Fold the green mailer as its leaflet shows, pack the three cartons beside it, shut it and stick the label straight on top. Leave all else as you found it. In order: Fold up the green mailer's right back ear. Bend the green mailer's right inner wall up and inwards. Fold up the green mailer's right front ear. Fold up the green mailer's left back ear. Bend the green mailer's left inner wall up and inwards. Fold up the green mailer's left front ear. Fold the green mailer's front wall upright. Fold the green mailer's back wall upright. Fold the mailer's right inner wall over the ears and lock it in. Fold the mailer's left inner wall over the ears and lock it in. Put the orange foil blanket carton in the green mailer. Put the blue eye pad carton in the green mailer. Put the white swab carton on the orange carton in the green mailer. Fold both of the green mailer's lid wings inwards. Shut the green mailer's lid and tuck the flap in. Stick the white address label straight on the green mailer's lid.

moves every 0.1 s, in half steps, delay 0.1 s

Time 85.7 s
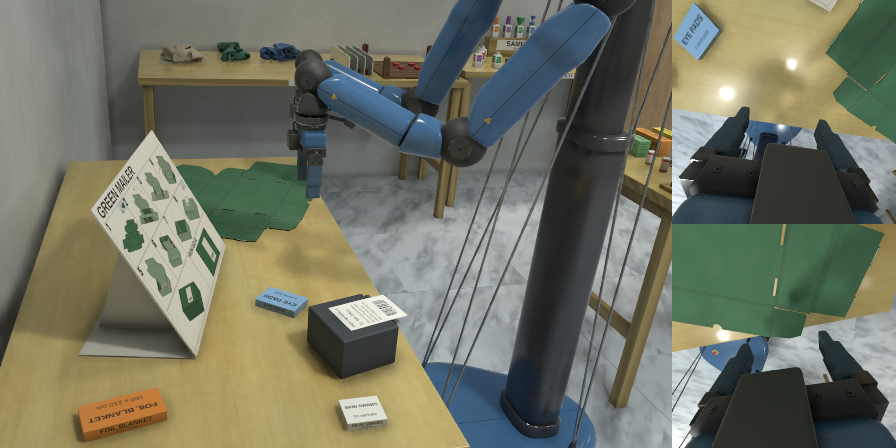C524 R488639689500600500477500597094e560595658 L494624575500600500477500597094e567587554

hold
R500494500 L500494500
R500482500e500484500 L500484500e500484500
R500474500e500472500 L500474500e502472499
R500478500e500474500 L502478499e502476499
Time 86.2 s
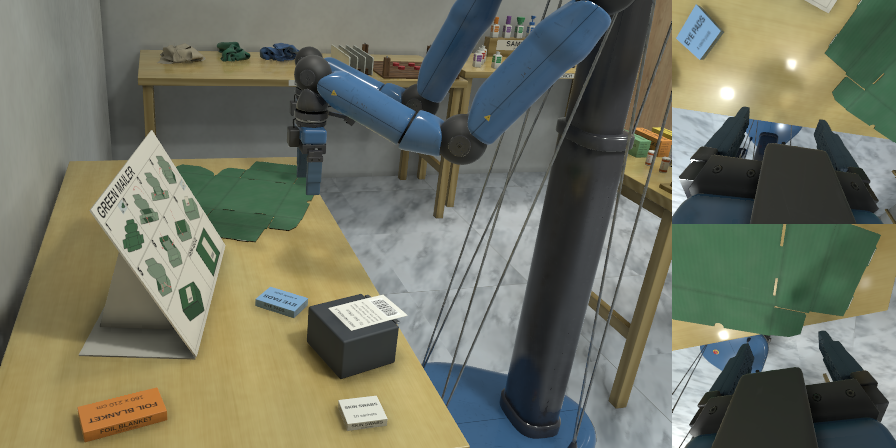C524 R487635689500600500477500597094e560592658 L493620575500600500477500597094e567583554

hold
hold
hold
hold
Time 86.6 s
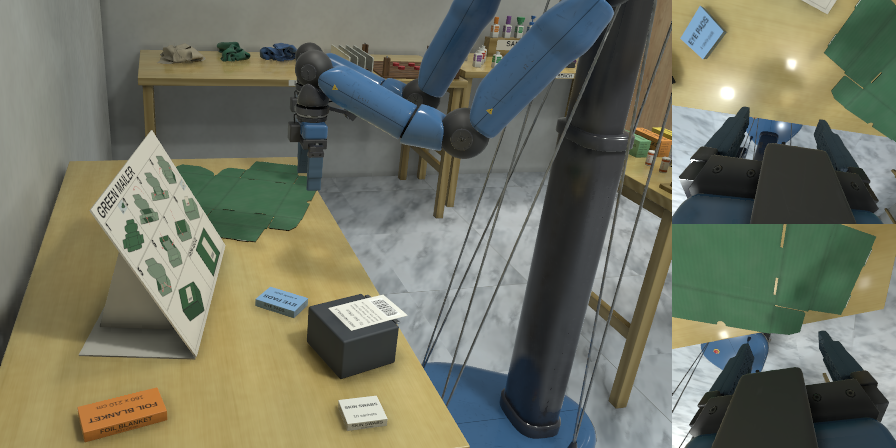C524 R488634689500600500477500597094e560591658 L494619575500600500477500597094e568582554

hold
hold
B503497496
B508492490
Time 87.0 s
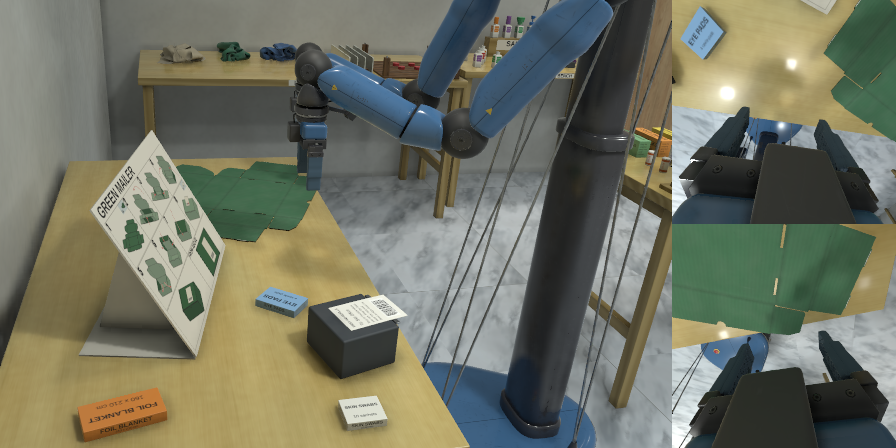C524 R488634690500600500477500597094e559591659 L493619575500600500477500597094e567582554

B514486484
B519481478
B523476472
B526473468
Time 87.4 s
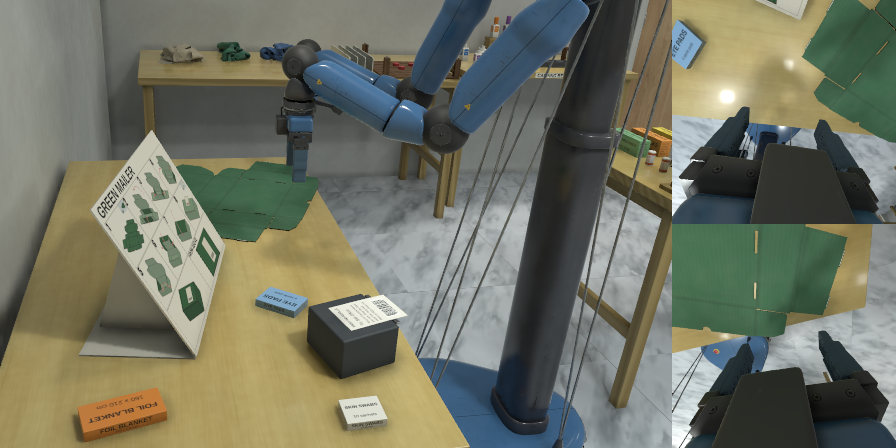C524 R485634705500600500484500599094e554591669 L482619590500600500484500599094e554582564

B529470465
B531467462
L501498502 B532466460
B533466459
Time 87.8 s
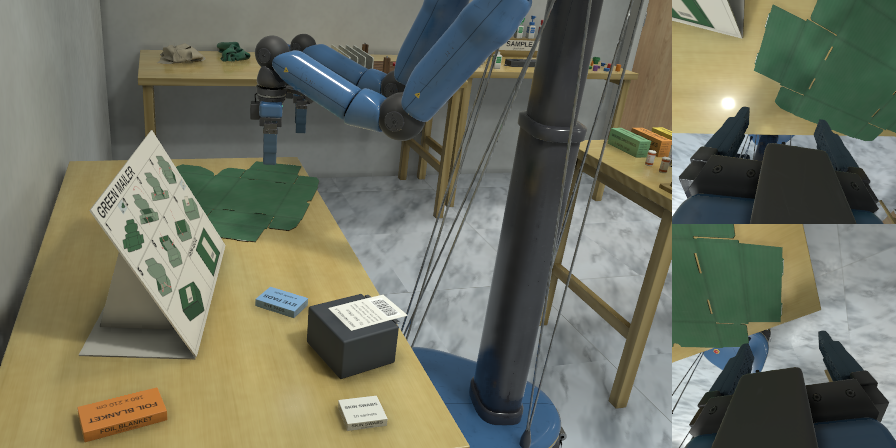C524 R482634728500600500494500600094e548591683 L468619614500600500494500600094e540582578

B533466460
B531468462
B528470464
B525473468
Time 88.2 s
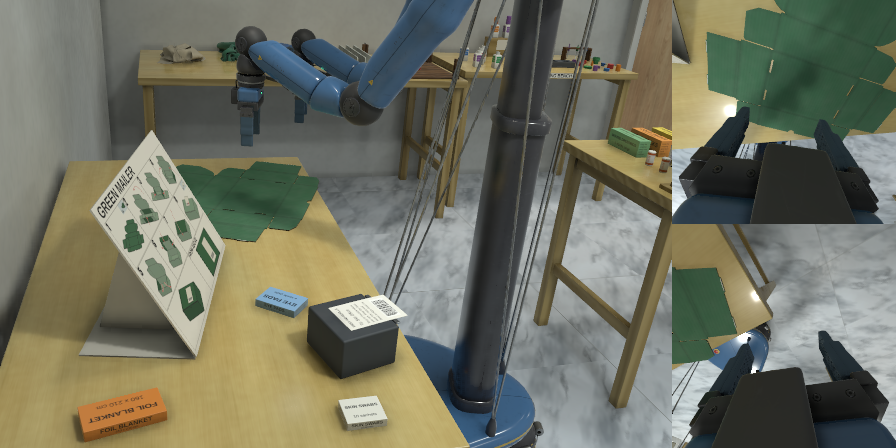C524 R482635759500600500508500600094e541591707 L452620648500600500507500600094e517582605

B522477473
B518483479
B513488485
B508493491
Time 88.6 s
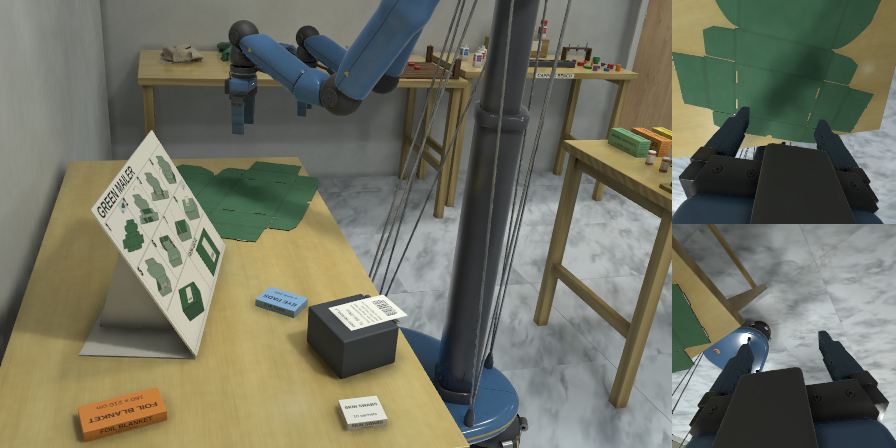C524 R483635774500600500514500599094e539591717 L447619665500600500514500599094e509582617

hold
hold
hold
hold
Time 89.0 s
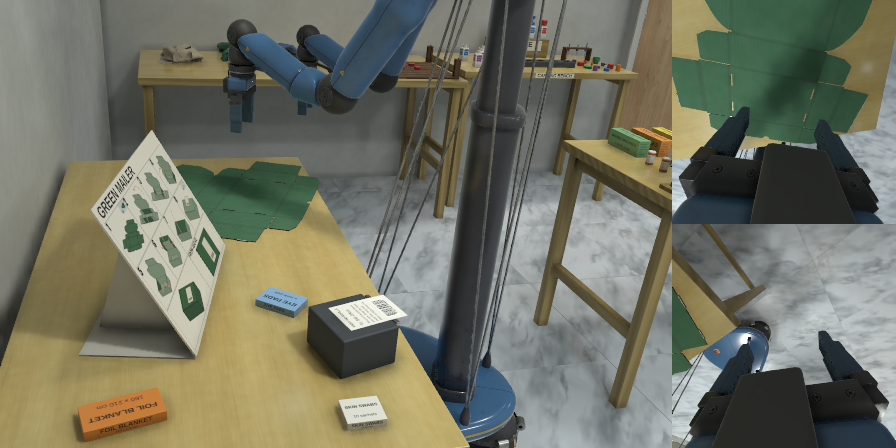C524 R484634775500600500515500599094e539591720 L446619667500600500515500599094e507582620

hold
hold
hold
hold
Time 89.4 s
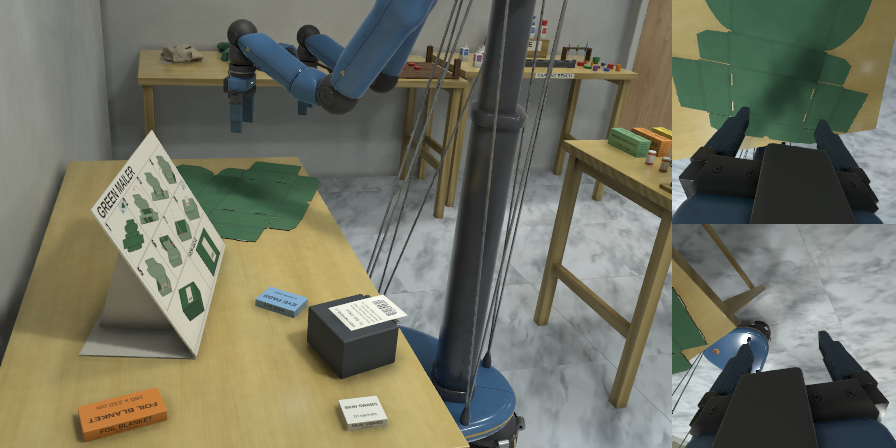C524 R484634776500600500515500599094e539591720 L446619667500600500515500599094e507582620

hold
R479502471501500502460 L507512486500522500500
R455510442500500503460 L512526474500544500500
R439516423500500503460 L515536465500558500500
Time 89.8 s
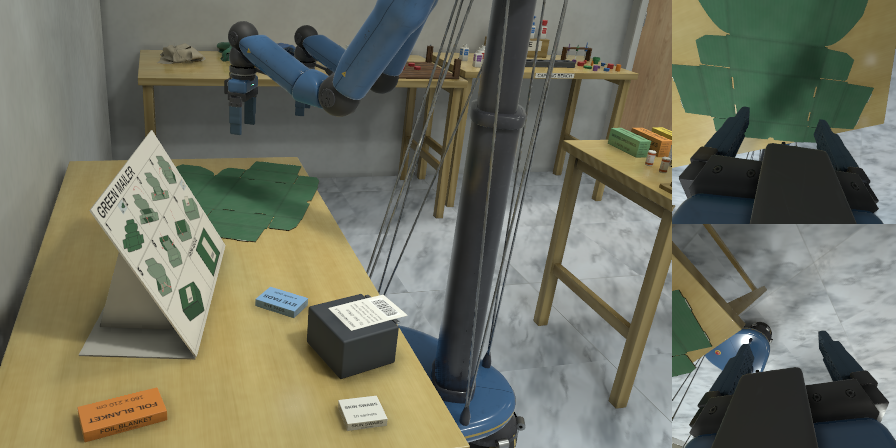C524 R479635769499600500515500599087e538591717 L448622664500600500531500595094e509584618

R430520412500500503460 L517542460500568500500
R429524408501500504460 L517546460500570500500
R431528409501500504460 L516548463500570500500
R430532412500500503460 L516550466500572500500
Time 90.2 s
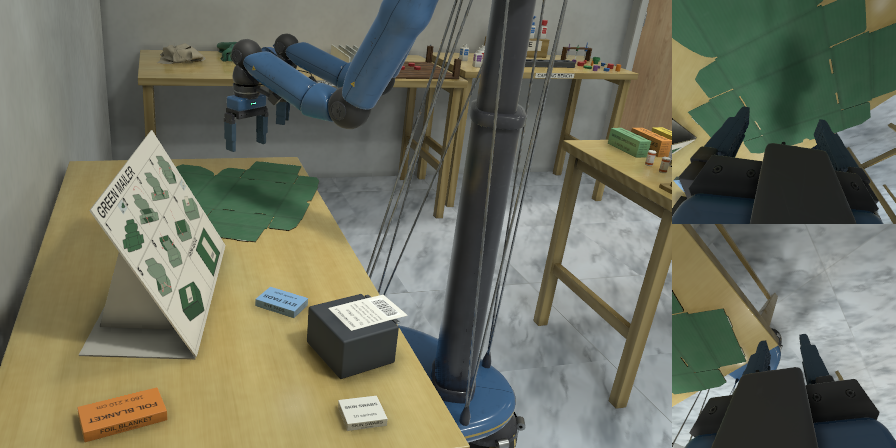C524 R465640752497600501515499599036e536591712 L451631656500600500571500571094e514588612

R429534413499500506471 L514550470500572500500
R430538412 L513554471500570500500
R430542412499500506500 L511556475500570500500
R432546414 L509558482501572502500
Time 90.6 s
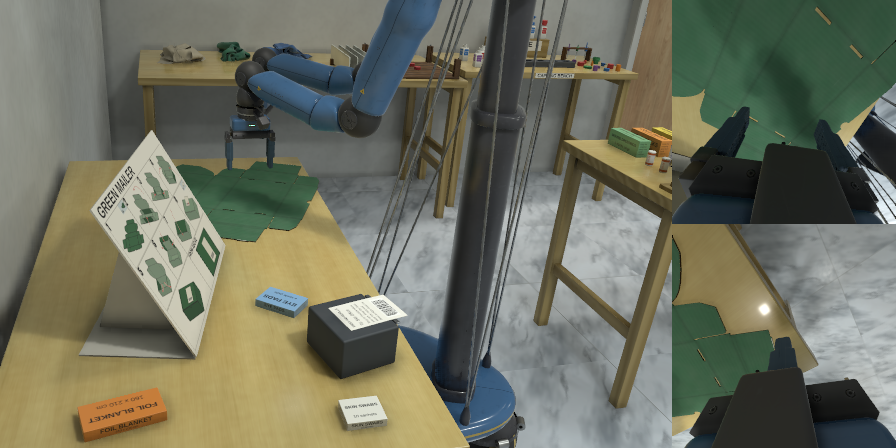C524 R449648732495600501515500599000e530590708 L454643650501600500597500523094e520591607

R434544420501502504500 L505560488501566502500
R447538435 L502562493498540501500
R463528455498500504500 L502560499
R481514477 L501546502500502500500
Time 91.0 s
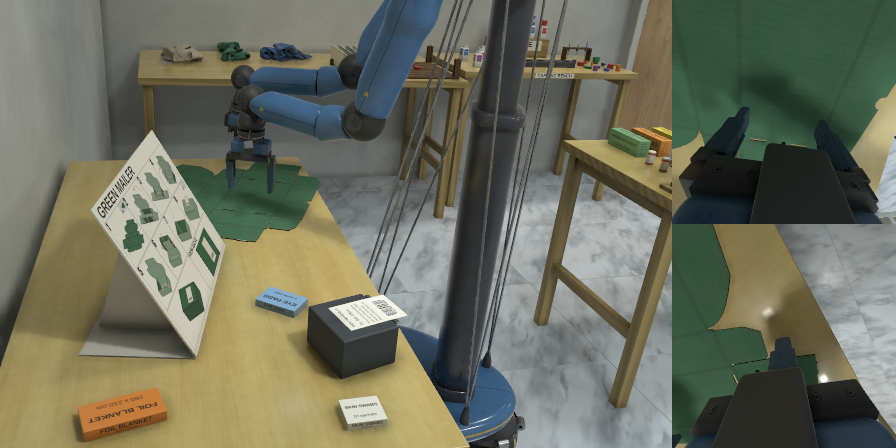C524 R435658715492600502516500599000e518585703 L455659647500600500599500484094e522592605

L501532502
L500524500
L500520500
L502514499
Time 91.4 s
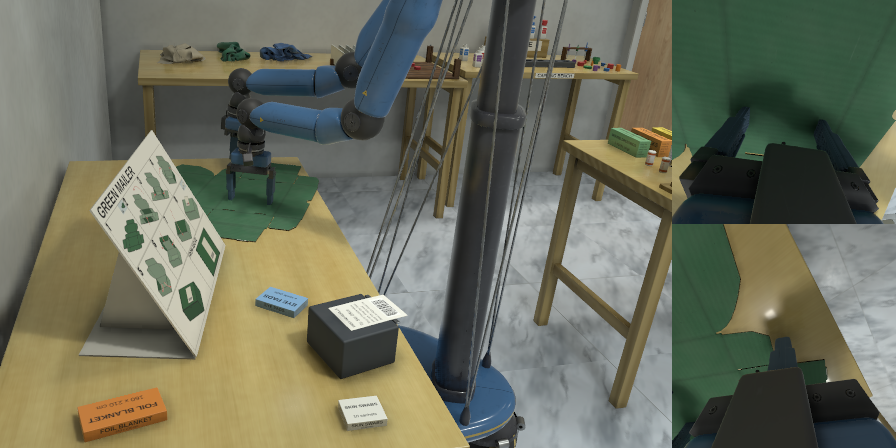C524 R435658714491600501516500599000e517585703 L455663648500600500599500484094e521592605

hold
R496502501
hold
hold
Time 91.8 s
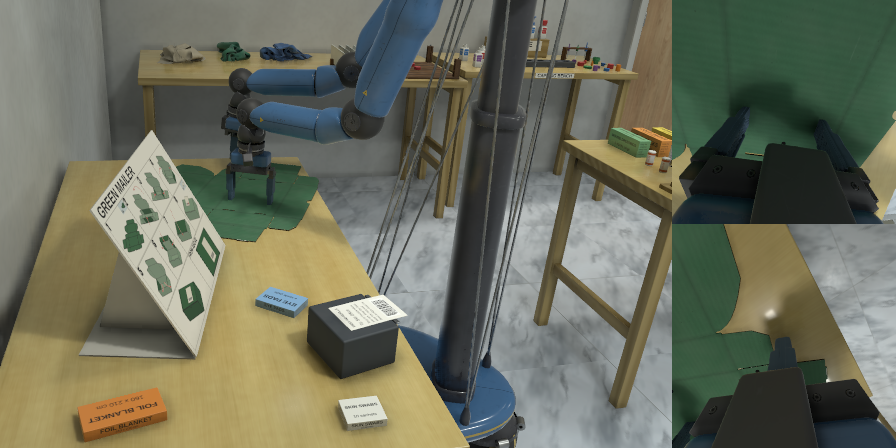C524 R435658714491600501516500599000e517585703 L455663648500600500599500484094e521592606

hold
hold
R496500501
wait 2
R498502501
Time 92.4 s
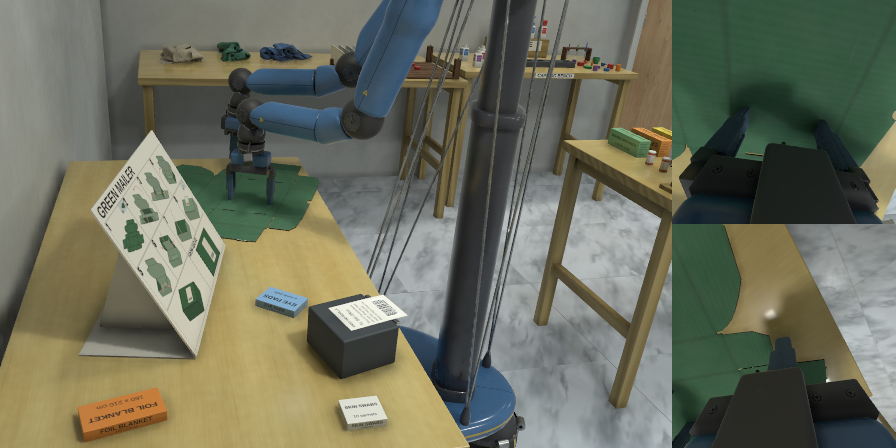C524 R435658715491600501516500599000e517585703 L455663648500600500599500484094e521592606

hold
R496510498 L502518499
R494526492 L502522499
R494532489500498500500 L502524499
R494524492
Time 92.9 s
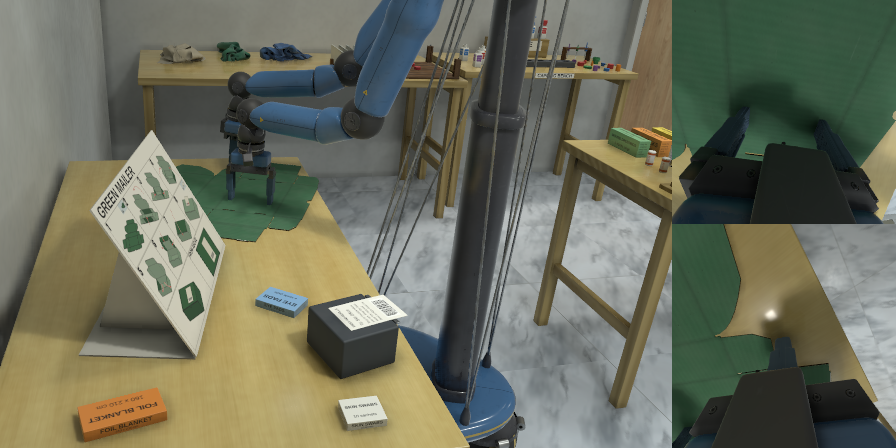C524 R434662713491600501515500599000e515583702 L455663648500600500599500484094e521592606

R495514491
R494506487
R494504487
R495504491
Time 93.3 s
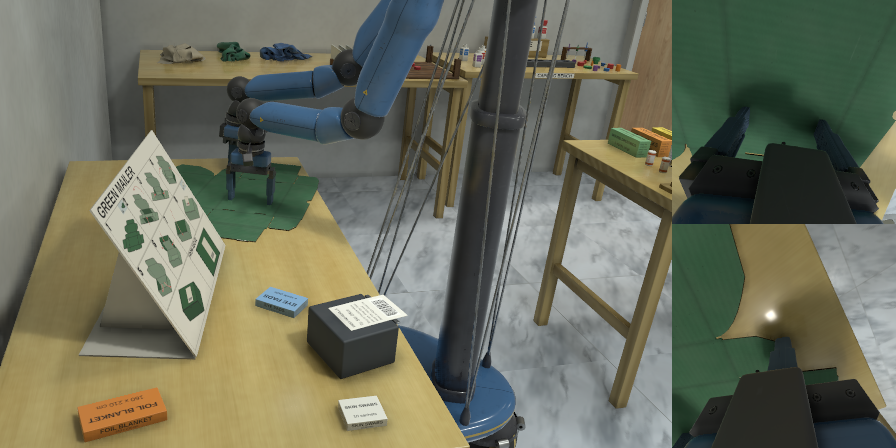C524 R434664711491600501515500599000e515583702 L455663648500600500599500484094e521592606

R495492491
R495470488499500498500
R493454479
R492450468
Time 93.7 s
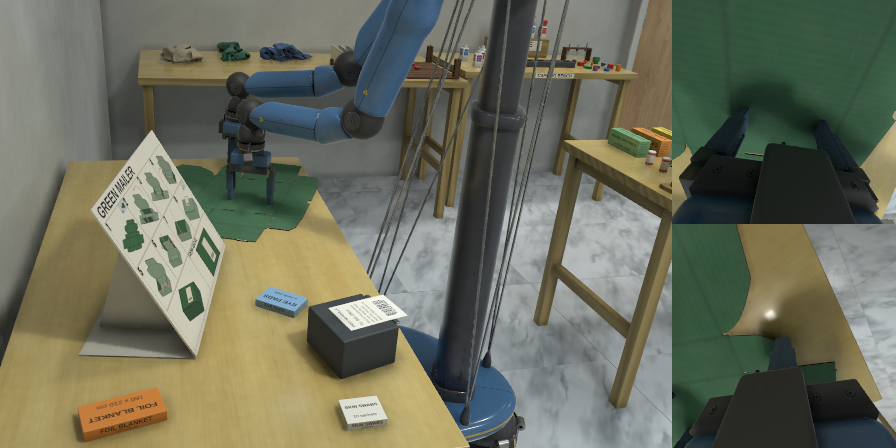C524 R433657710491600502515499599000e516584701 L455663648500600500599500484094e521592606

R490456456
R490470446
R488488438
R486500429
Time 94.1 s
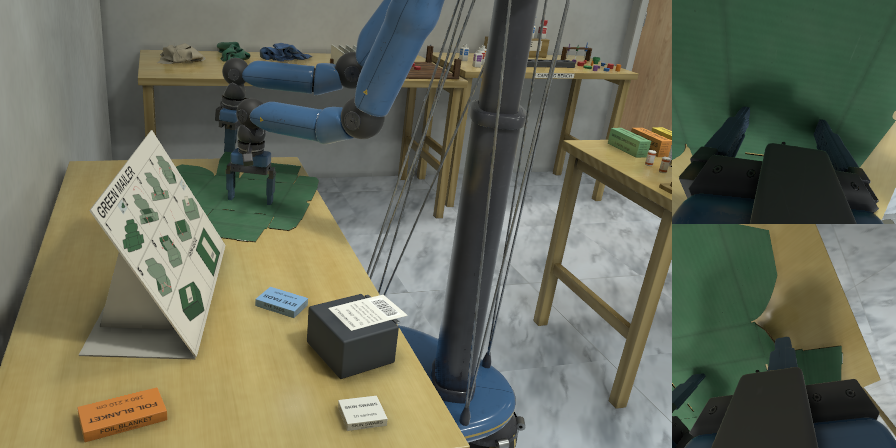C524 R432649701492600502515499599000e516584698 L455663648500600500599500484094e520592606

R484504430
R488516438
R490528446
R490540454
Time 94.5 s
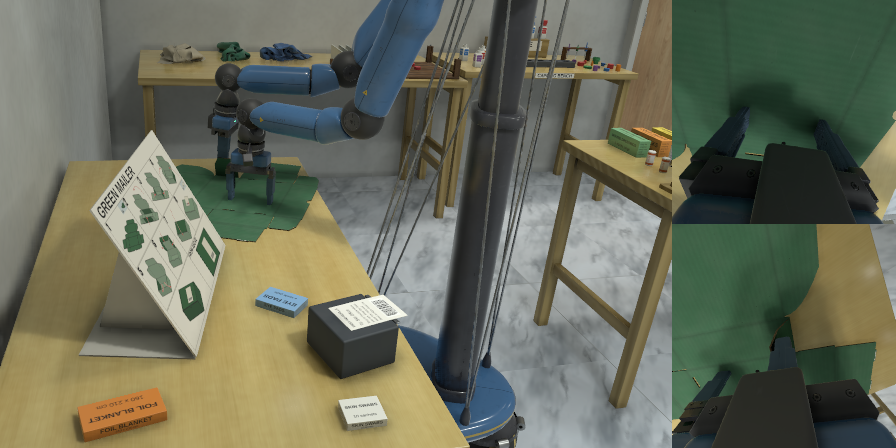C524 R430651686492600502515500599000e514583693 L455663648500600500599500484094e521592606

R492546465
R494548477
R495522491
R495472504
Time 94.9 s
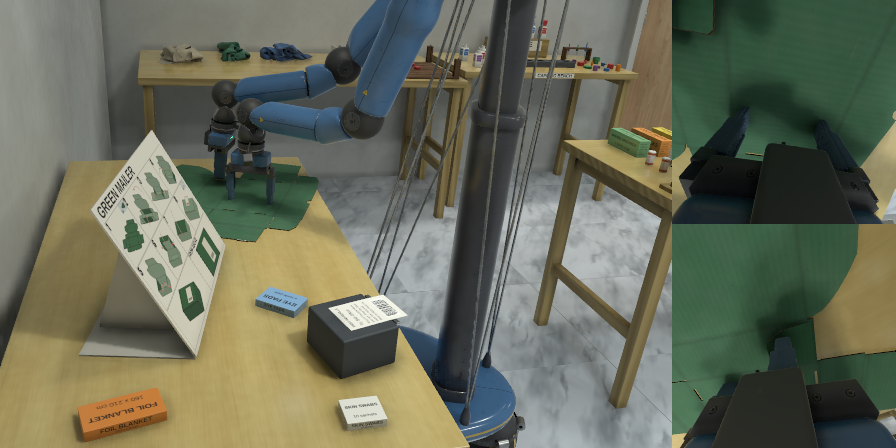C524 R429660680492600502515500599000e510580689 L455663648500600500599500484094e521592606

R498436517
R500422528
R522432549
R556460578499500496500
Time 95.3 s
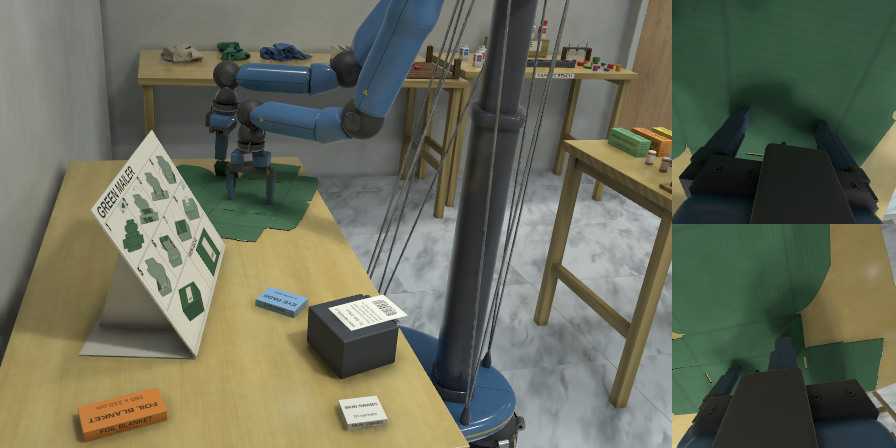C524 R430646684491600501515500599000e513582691 L455663648500600500599500484094e521592606

R582488596499500493500
R587506602499500493500
R583522600499500493500
R577538600501500494500
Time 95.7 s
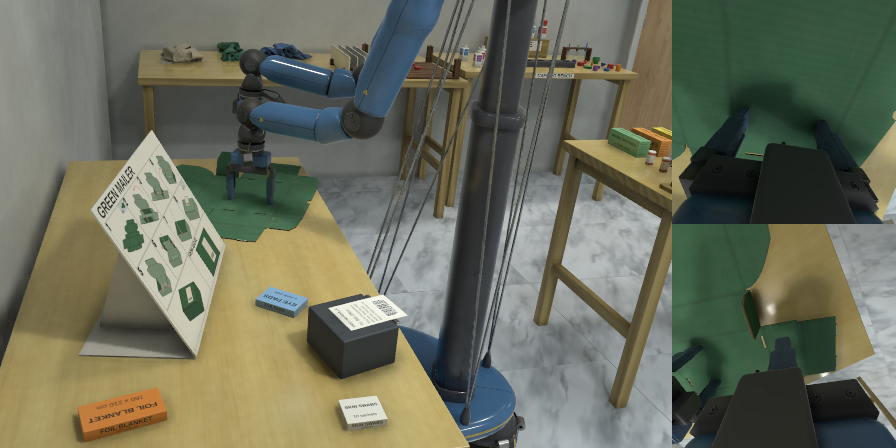C524 R448643704494600500515501599000e528590698 L455663648500600500599500484094e521592606

R574552600502500493500
R570564595501500492500
R554568575
R530566543500500497500
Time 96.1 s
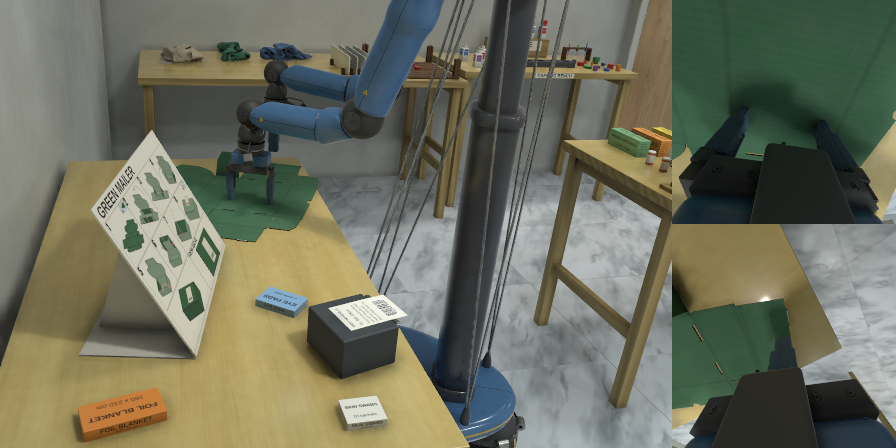C524 R465657726499600500515501599000e542594703 L455663648500600500599500484094e521592606

R512548521500500497500
R502524509
R497506503
hold
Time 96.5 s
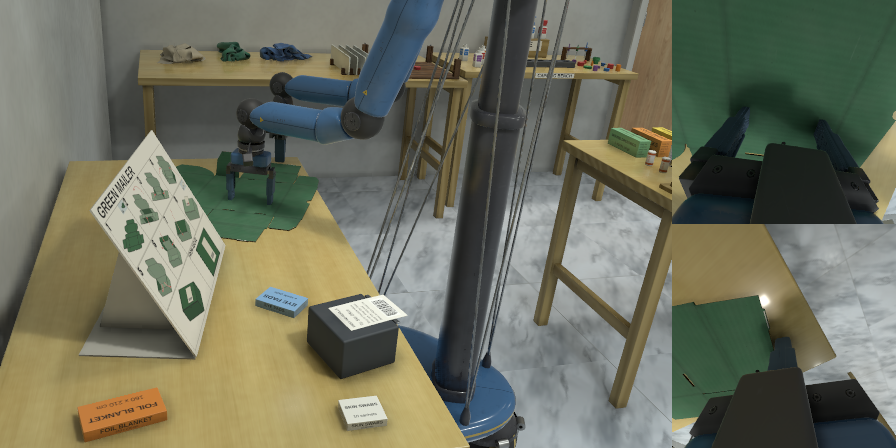C524 R467663729500600500515500599000e542594703 L455663648500600500599500484094e521592606

hold
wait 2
R494504499
hold
R496504501
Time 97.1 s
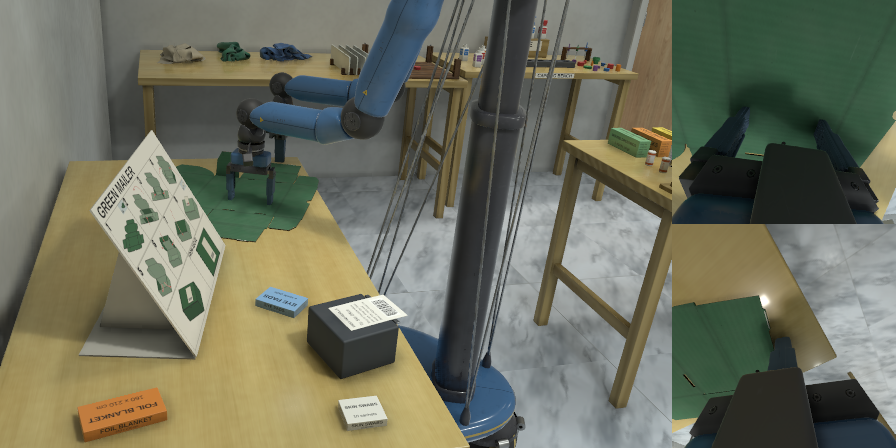C524 R467663729500600500515500599000e542594703 L455663648500600500599500484094e521592606

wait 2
R494508499 L502526499
R493512495
R494510489
R493508485
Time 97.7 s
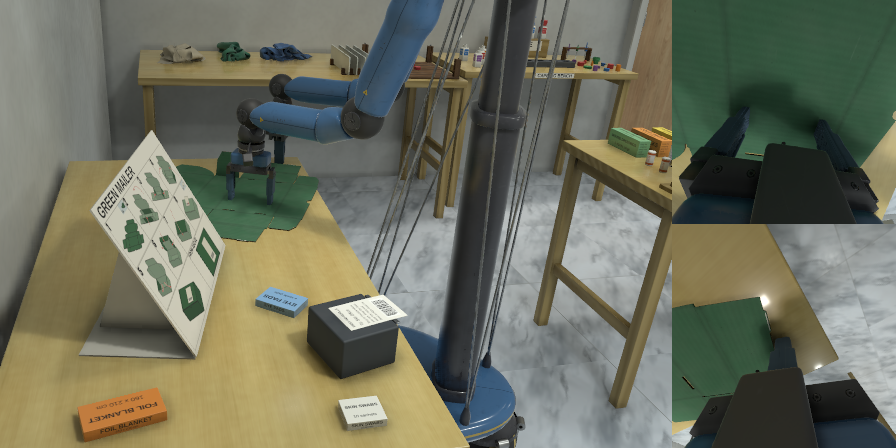C524 R467664728500600500515500599000e541594703 L455663648500600500599500484094e520592606

R494506489
R495502491
R495482491
R496460485
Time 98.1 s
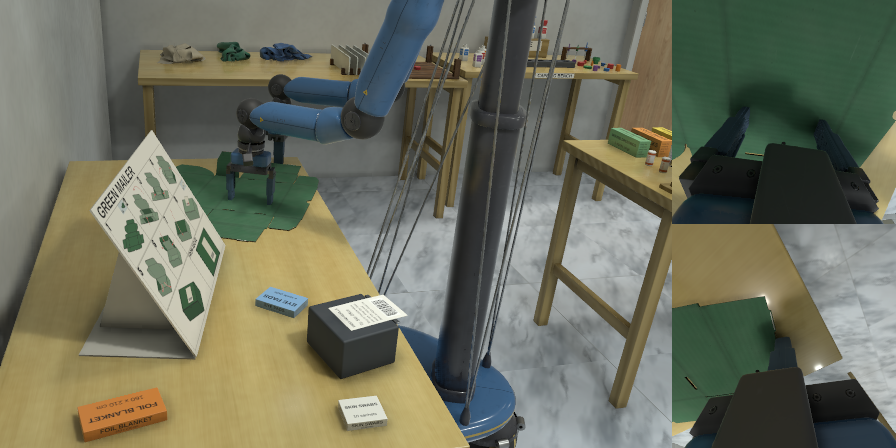C524 R467664727500600501515500599000e541594703 L455663648500600500599500484094e521592606

R493450472500500503500
R491450461499500506500
R488460448498500507500
R488478438
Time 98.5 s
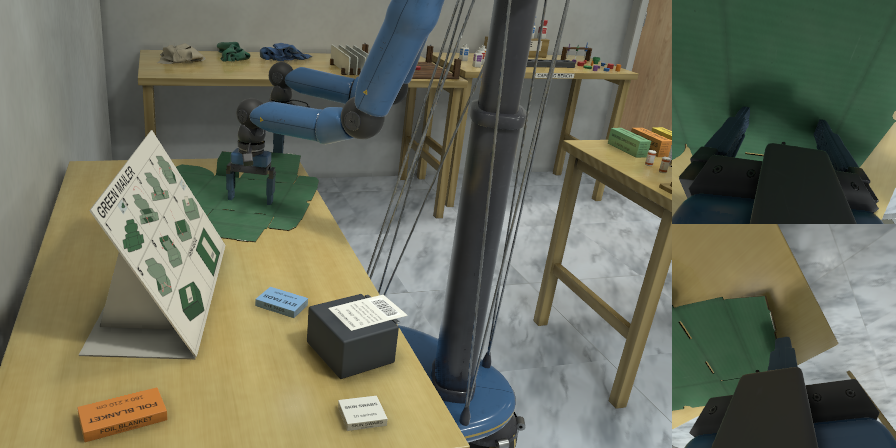C524 R466651722497600502515498599000e545595701 L455663648500600500599500484094e520592606

R486496426
R485510425
R488518438
R491530458497500497500
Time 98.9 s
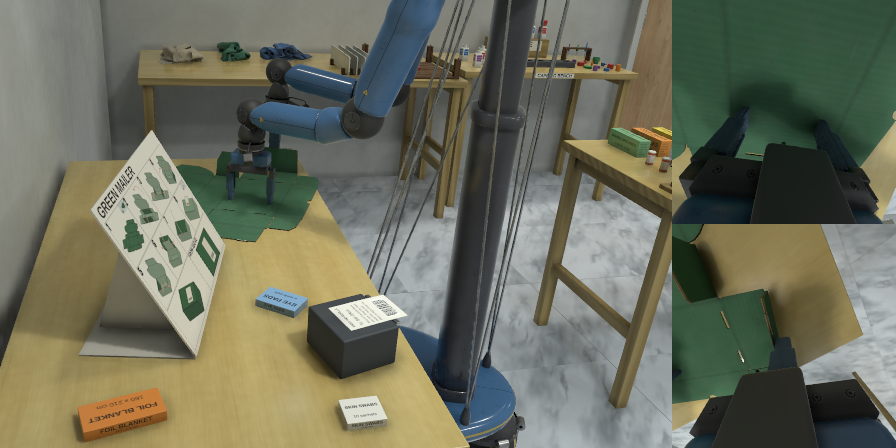C524 R464649709496600502515499599000e545595698 L455663648500600500599500484094e521592606

R496546493498500494500
R498558523496500493500
R501556536
R502544534
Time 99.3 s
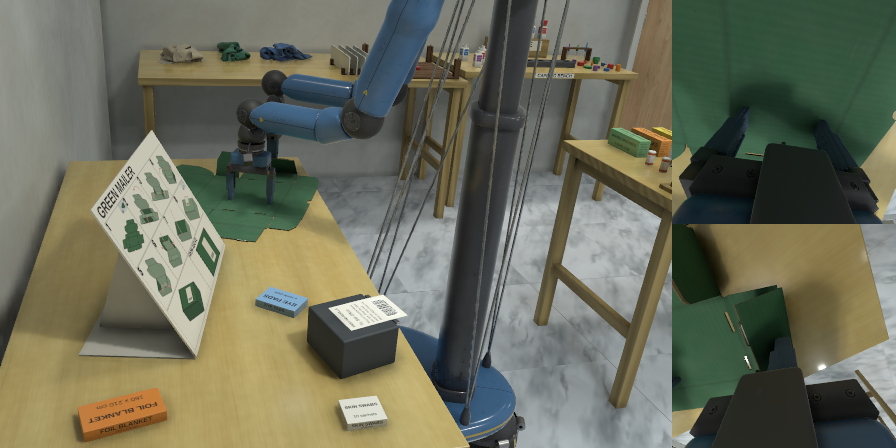C524 R463658706500600500515500599000e542595698 L455663648500600500599500484094e521592606

R500530516
R495518491
R493506482
R492506478
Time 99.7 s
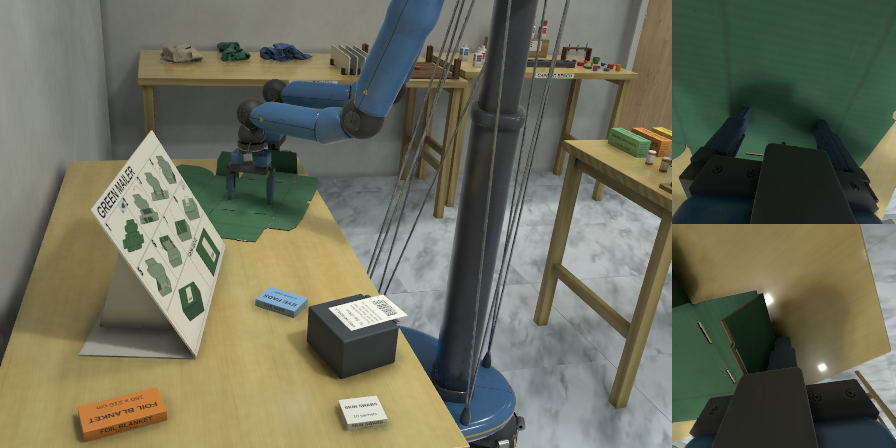C524 R464664710500600500515500599000e542594699 L455663648500600500599500484094e521592606

R492496478
R492486478497500500500
R492470475
R491460471495500504500
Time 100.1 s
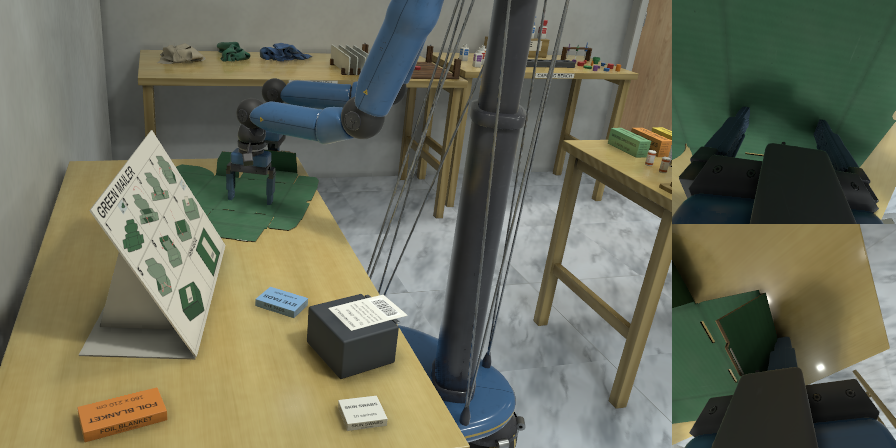C524 R464663709500600502515498599000e542595699 L455663648500600499599500484094e521592606

R496504501502500499500 L495504497500500500500
L497502497
hold
hold
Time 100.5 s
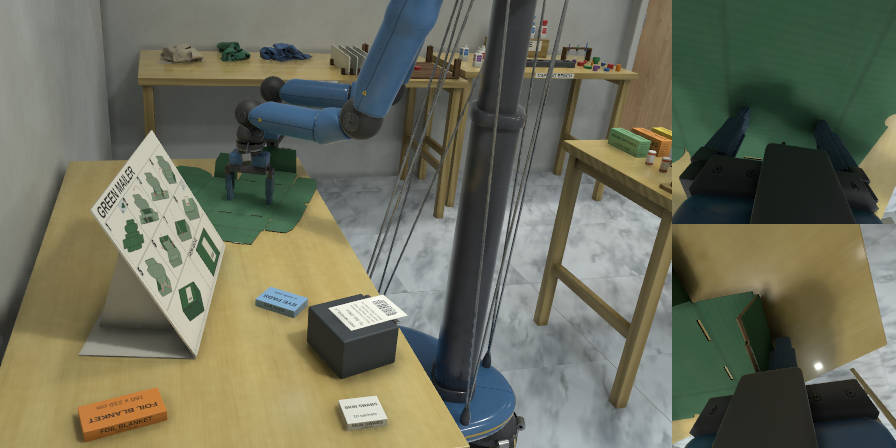C524 R463661708501600503515497599000e542595698 L454663647501600500599499484094e520592606

hold
L501500502516500497500
R500502500 L500496503532500495500
L500494500535500495500
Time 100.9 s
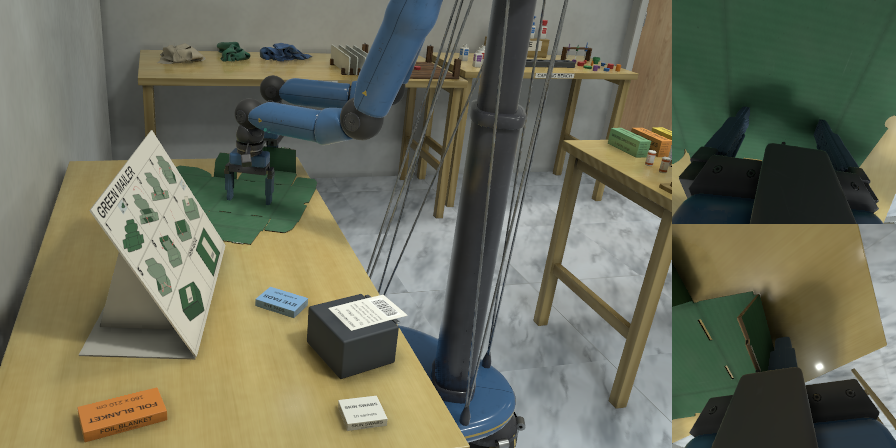C524 R463661708501600503515497599000e542595698 L454663648501600505599500484094e521592604

L498494501533500496500
R502510499497502503500 L501504502520500496500
R503518500494502502500 L501512502
R500516497496502501500 L501520502
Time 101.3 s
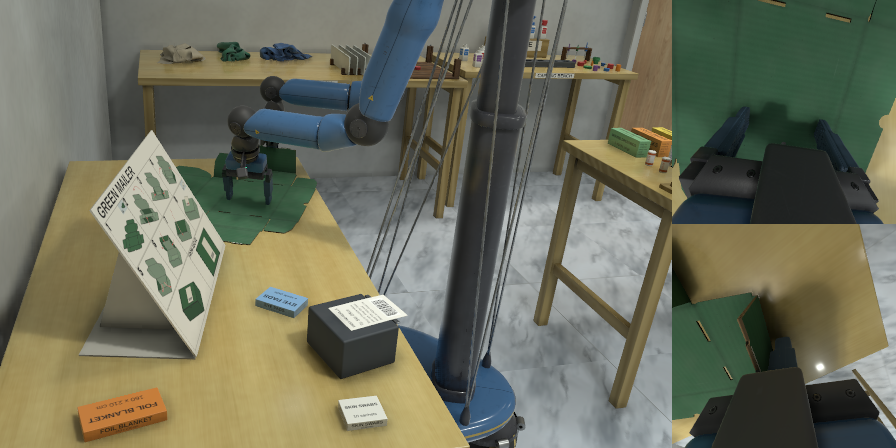C524 R464662708500600501516499599000e543595698 L454662648504596527599500484094e523593600

R496510493 L501526502500500500500
R495508488
R494504487
R494502487
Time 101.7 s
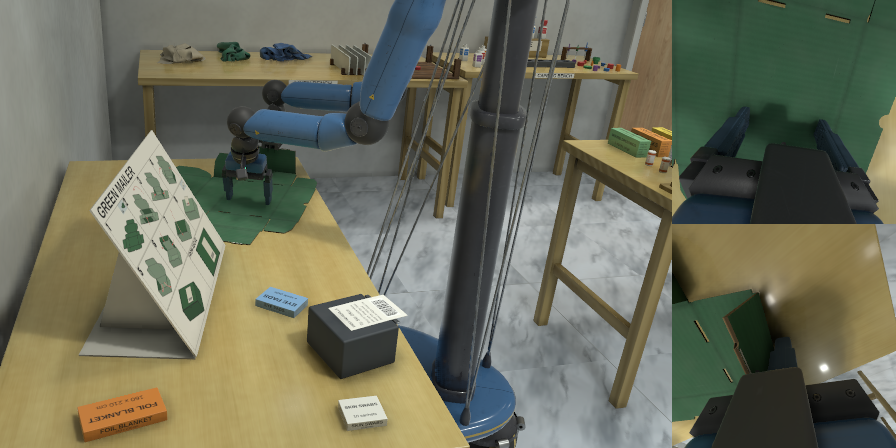C524 R464664706500600500516500599000e542594698 L454663648504596527599500484094e523593600

R494502487
R494496487
R494490487
R494488487
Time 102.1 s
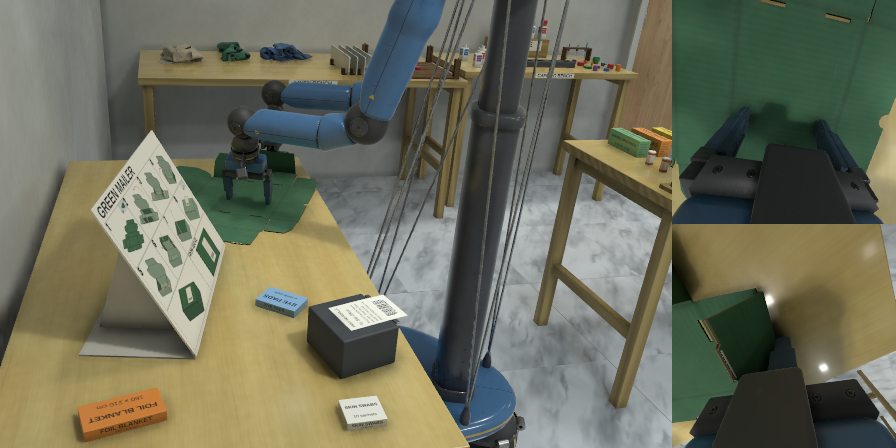C524 R464663705500600501516499599000e542595698 L454663648504596526599500484094e523593600

R494484487
R493482485
R493482485
R494490487
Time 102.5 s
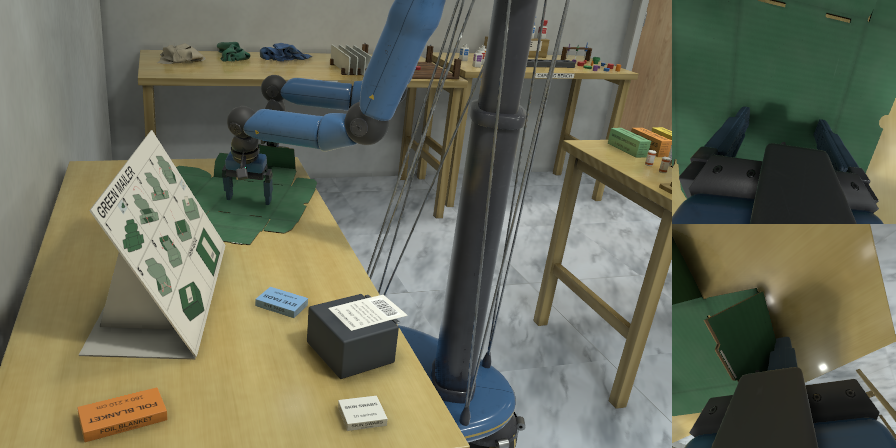C524 R464659704500600501516499599000e543595698 L454663648504596526599500484094e523593600

hold
L501526502
hold
R495502491498500501500
R493494485
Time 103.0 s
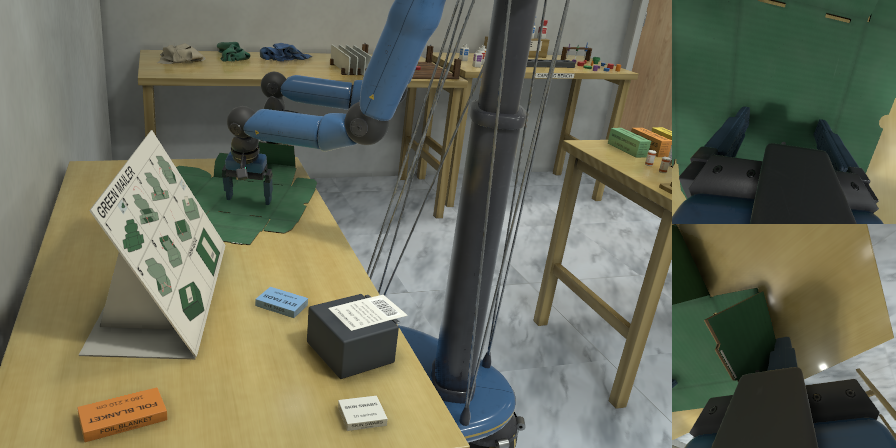C524 R464658704499600501516499599000e543595697 L454663648504596527599500484094e523593600

R489482478497500503500
R487474469498500504500
R487472462499500506500
R486476452498500507500
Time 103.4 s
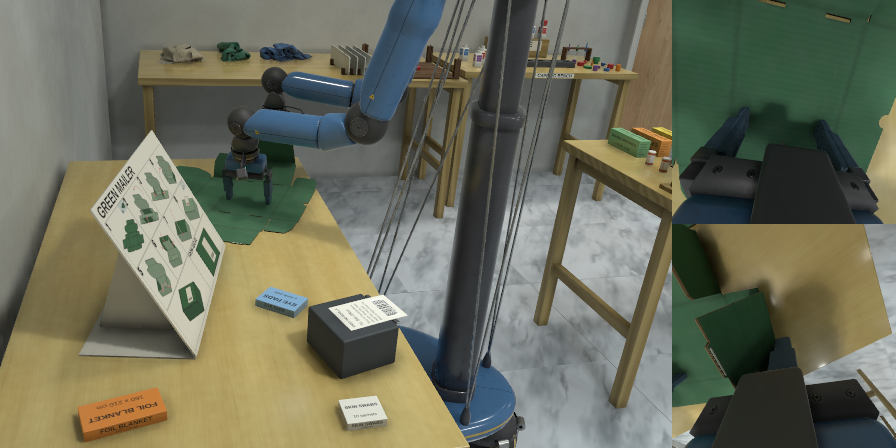C524 R463652700497600501516499599000e544595697 L454663648504596527599500484094e522593600

R484484443
R483498432
R485506437
R495504504
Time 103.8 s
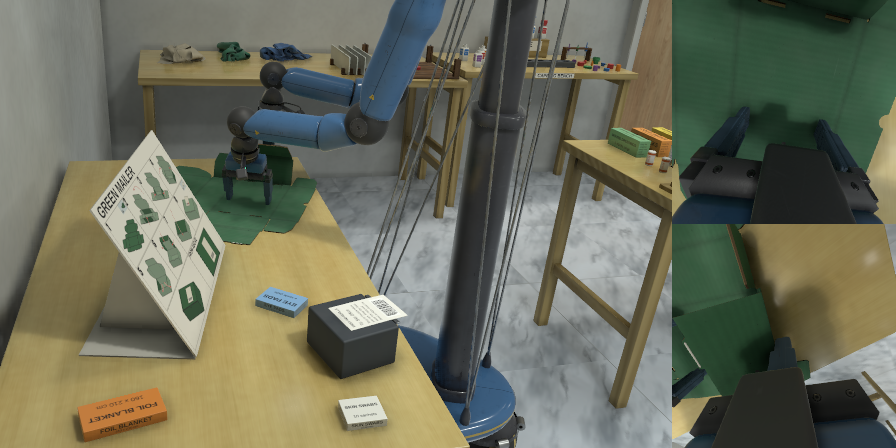C524 R461648689495600501516500599000e543595695 L454663648504596527599500484094e523593600

R508500576
R518498607498500501500
R528498604501500504500
R557502575502500509500
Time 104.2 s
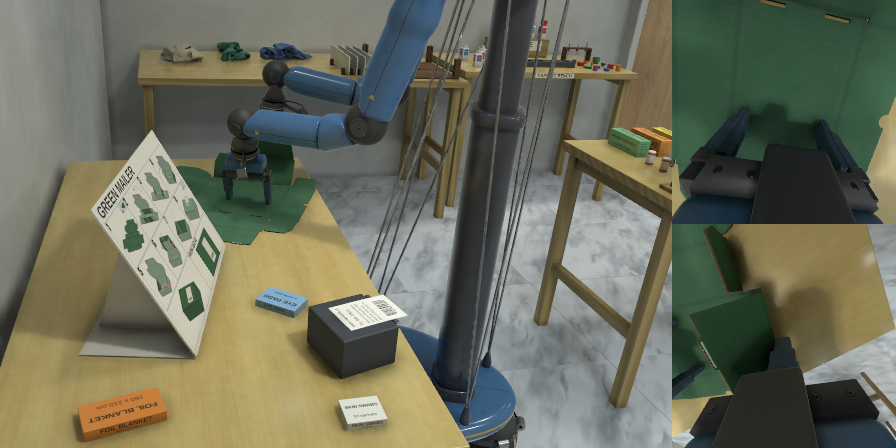C524 R463648699494600500516501599000e545595697 L454663648504596527599500484094e523593600

R581504539503500510500
R596506509505500512500
R595514487503500513500
R574538467503500513500
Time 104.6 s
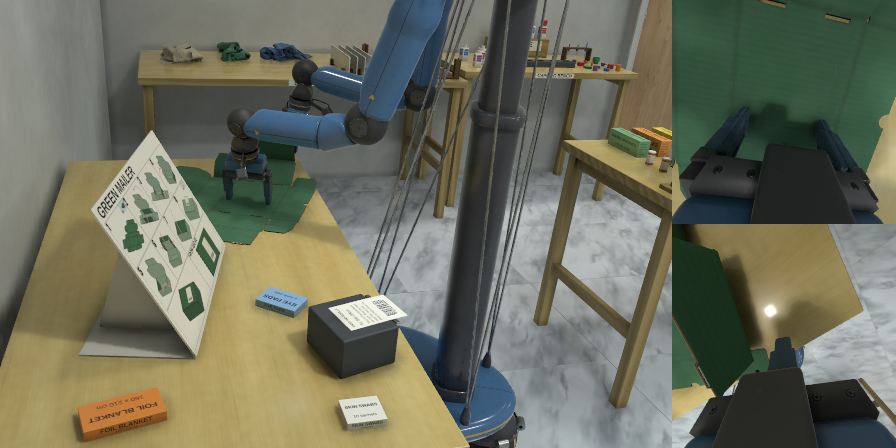C524 R483649709484599502516500599000e574596694 L454663648504596527599500484094e523593600

R545560458502500512500
R511562463
R487550475
R484528487500500500500
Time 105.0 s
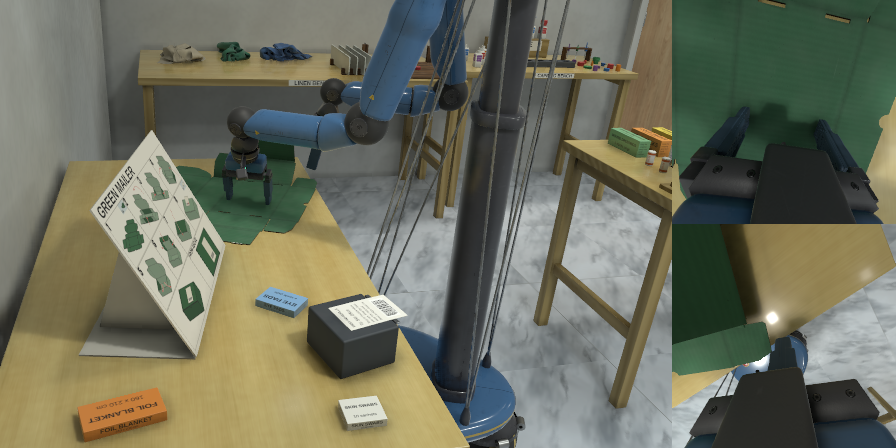C524 R492659701478597503516500599000e583594695 L454663648504596527599500484094e522593600

R492510496
hold
hold
hold
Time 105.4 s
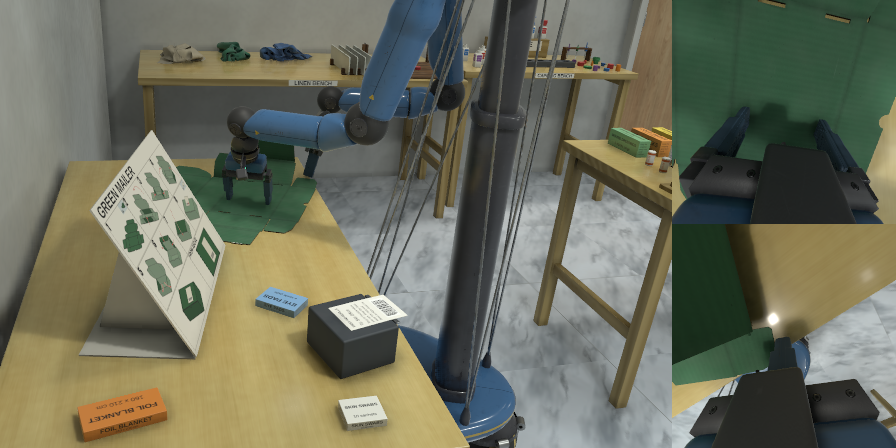C524 R490662700477597503516500599000e582595696 L454663648504596527599500484094e523593600

hold
R497502503
hold
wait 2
R496508501 L501528502
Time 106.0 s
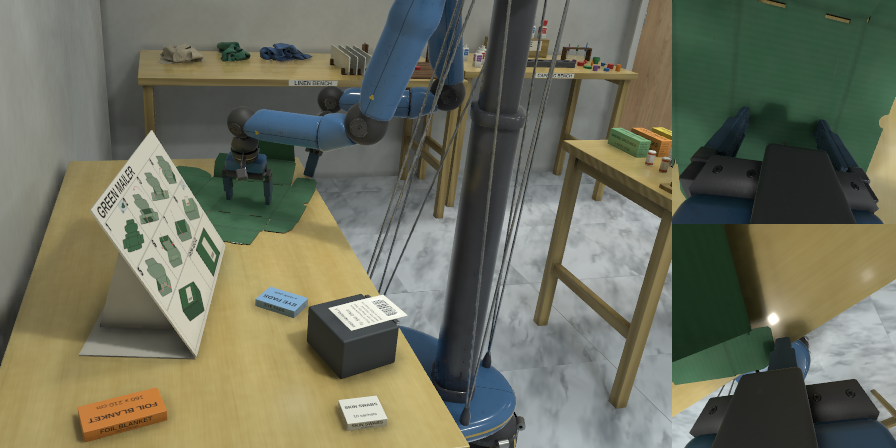C524 R490662700478597503516500599000e582595696 L454663648504596527599500484094e523593600

R494512499
R494510492 L501530502
R491504486
R493504488
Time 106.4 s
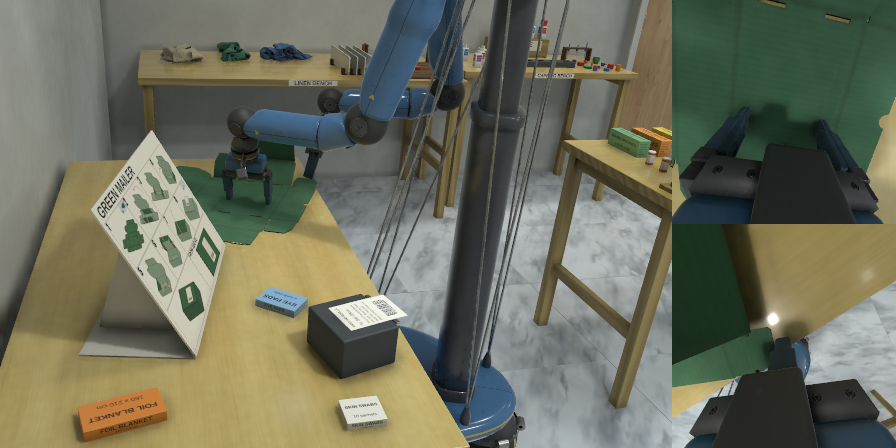C524 R490663699477597504516500599000e582595696 L454663648504596527599500484094e522593600

R493500495
R494482492
R493460488
R491450476
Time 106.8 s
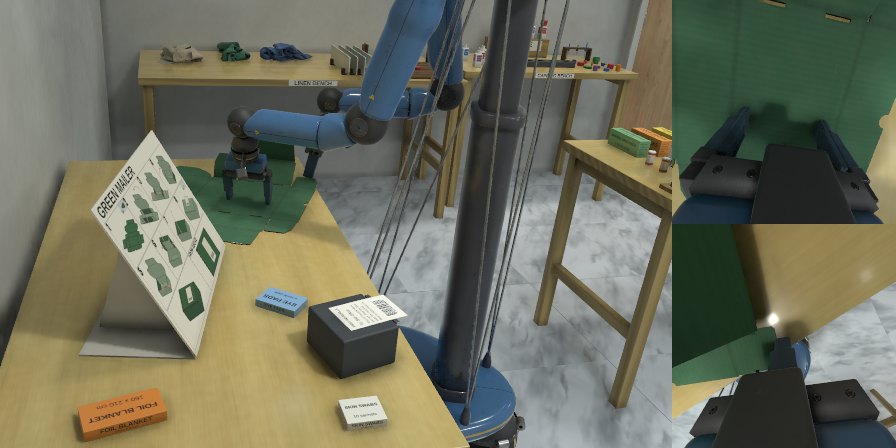C524 R490662698478597504516499599000e582595696 L454663648504596527599500484094e523593600

R489450465
R488462453
R486476445
R484492433
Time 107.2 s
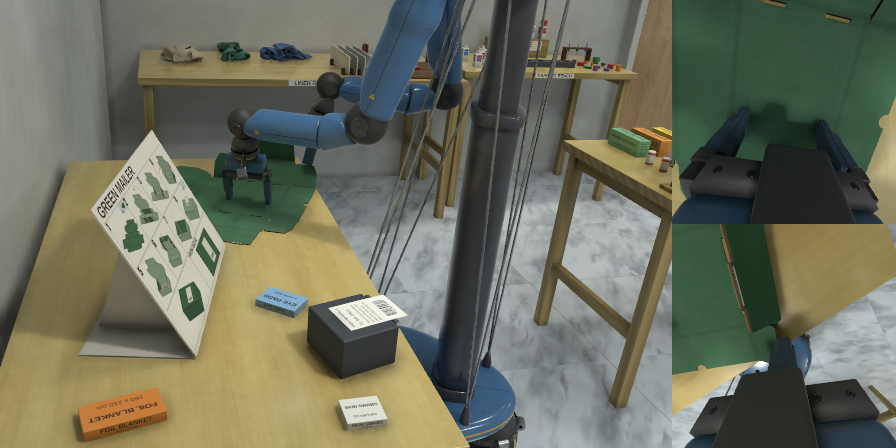C524 R489650692478597505516499599000e581595698 L454663648504596527599500484094e522593600

R482500427
R484510433
R486522442
R488534450
